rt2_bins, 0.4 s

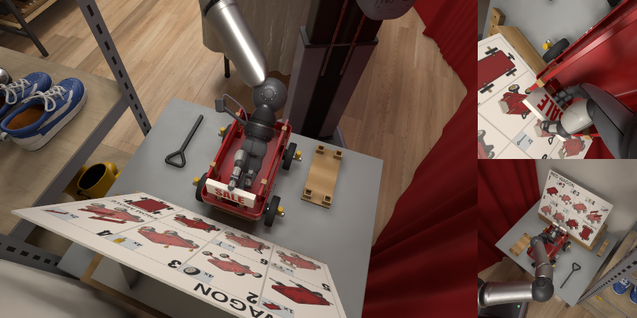R 531 -415 149, 91 -42 -1, 0 1 -100, 37, tips 12 14 105, 19 63 105, 5 63 105, -8 36 47. Base. Camera 761 -415 653, -51 3 -86, 7 100 0

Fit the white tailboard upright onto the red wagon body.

0 128 129 124 128 128 128 186 128 128 128 128 128 128 128 128 128 128 128 128 128 128 128
